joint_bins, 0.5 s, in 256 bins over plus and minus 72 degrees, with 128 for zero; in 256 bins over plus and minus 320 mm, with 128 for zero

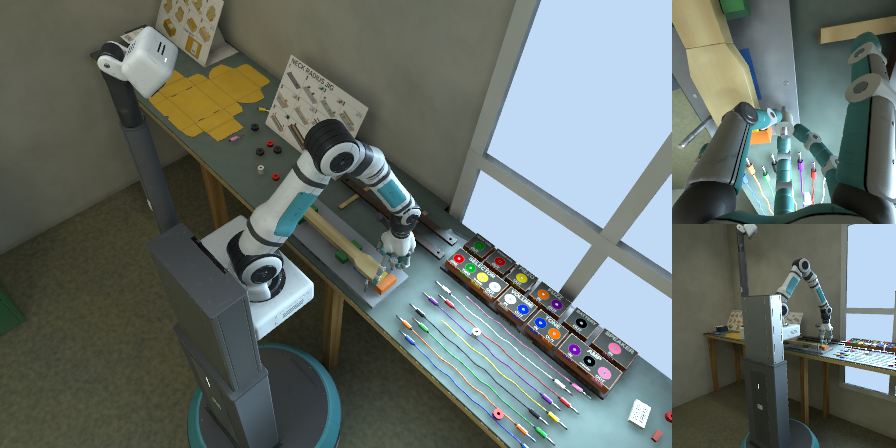R joints 17 29 120 0 31 45, 485 -129 72, -1 0 -100, 47 -88 -1, 21, tips 0 -18 146, 101 -33 139, 11 15 147, -11 16 146, -99 -32 140. Torso joints 754. Base. Camera -333 -663 1446, 44 44 -78, 73 -68 3

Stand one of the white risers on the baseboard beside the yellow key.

128 135 127 128 122 128 30 128 128 128 129 127 127 128 128 128 128 128 128 126 127 127 128 128 128 128
